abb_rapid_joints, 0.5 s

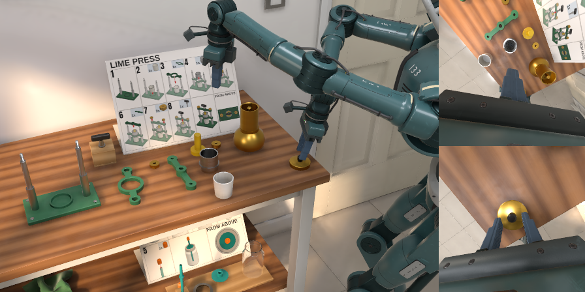R joints 98 8 -111 105 -102 65 -100, 394 47 48, 22 9 -97, 38 -93 0, 37. L joints 109 9 -94 34 -82 100 -157, 631 152 296, 9 0 -100, -3 -100 -1, 0. Torso joints 400. Base. Camera 155 1408 993, 29 -78 -56, -94 -34 -1
T_ROB_R: MoveAbsJ [97.8,7.6,-111.3,105.5,-102.2,65.3,-100.4], vmax, fine, tool0;
T_ROB_R: g_MoveTo 37.0;
T_ROB_L: MoveAbsJ [108.7,9.1,-93.6,33.9,-81.5,100.3,-156.9], vmax, fine, tool0;
T_ROB_L: g_MoveTo 0.0;
Set_torso [399.9];
Set_base [0.0,0.0,0.0];

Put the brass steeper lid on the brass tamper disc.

T_ROB_R: MoveAbsJ [96.1,7.0,-112.6,104.5,-104.1,64.2,-99.8], vmax, fine, tool0;
T_ROB_R: g_MoveTo 0.0;
